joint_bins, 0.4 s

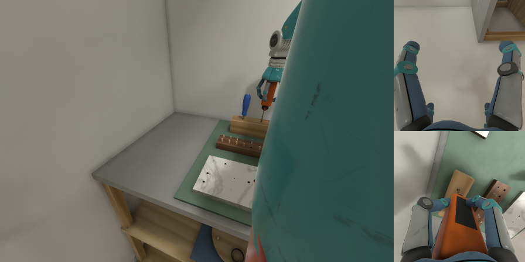R joints 64 110 -122 70 -42 48 51, 182 -779 200, 2 -1 -100, 20 98 -1, 37, tips 0 -28 121, 26 0 122, 0 23 122, -25 0 122. L joints 2 24 -43 90 1 17 63, 417 69 113, 70 -72 2, -49 -50 -71, 126, tips 0 86 115, 86 0 115, 0 -86 115, -86 0 115. Torso joints 620. Base. Head -59 30. Camera 122 -78 400, 44 -74 -50, -86 -51 0

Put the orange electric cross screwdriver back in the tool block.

124 123 126 126 135 123 124 47 128 128 128 128 128 128 128 128 128 128 128 128 128 128 128 128 128 128 128 255 128 128 128 128 128 128 128 128 128 128 128 128 128 128 128 128 128 128
